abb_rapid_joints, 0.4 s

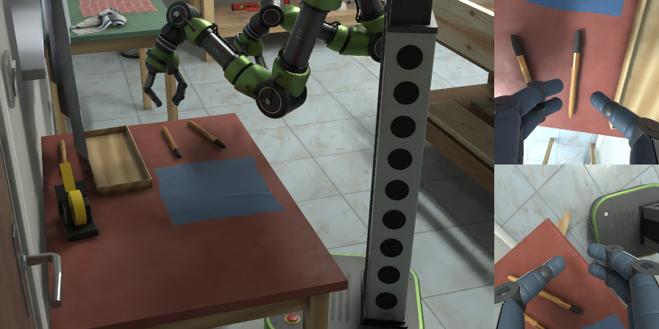R joints -11 -30 144 -13 -76 -161, 324 -200 883, 0 0 -100, -99 16 0, 24, tips 0 -21 145, 12 20 147, -12 20 147. L joints -28 13 108 -30 -97 -135, 517 41 912, -4 -2 -100, 89 44 -5, 30, tips 0 24 145, 12 -23 147, -12 -23 147. Torso joints 605. Base. Camera 27 1803 1650, 13 -88 -46, -99 -14 -1
T_ROB_R: MoveAbsJ [-10.9,-29.6,143.5,-13.3,-75.8,-161.1], vmax, fine, tool0;
T_ROB_R: g_MoveTo 24.0;
T_ROB_R: Set_thumb [0.0,-21.0,145.0];
T_ROB_R: Set_index [11.5,20.1,146.8];
T_ROB_R: Set_middle [-11.5,20.1,146.8];
T_ROB_L: MoveAbsJ [-28.3,13.3,108.4,-29.7,-96.9,-135.5], vmax, fine, tool0;
T_ROB_L: g_MoveTo 29.6;
T_ROB_L: Set_thumb [0.0,23.9,145.4];
T_ROB_L: Set_index [11.5,-22.8,146.8];
T_ROB_L: Set_middle [-11.5,-22.8,146.8];
Set_torso [605.4];
Set_base [0.0,0.0,0.0];

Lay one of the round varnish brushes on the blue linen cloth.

T_ROB_R: MoveAbsJ [-11.1,-29.2,144.4,-13.3,-77.1,-161.3], vmax, fine, tool0;
T_ROB_R: Set_thumb [0.0,-21.1,144.9];
T_ROB_R: Set_index [11.5,19.6,147.0];
T_ROB_R: Set_middle [-11.5,19.6,147.0];
T_ROB_L: MoveAbsJ [-28.3,13.8,108.8,-29.8,-97.6,-135.9], vmax, fine, tool0;
T_ROB_L: g_MoveTo 29.5;
T_ROB_L: Set_thumb [0.0,24.1,145.5];
T_ROB_L: Set_index [11.5,-23.0,147.0];
T_ROB_L: Set_middle [-11.5,-23.0,147.0];
Set_torso [566.0];
Set_base [-0.1,0.0,0.0];
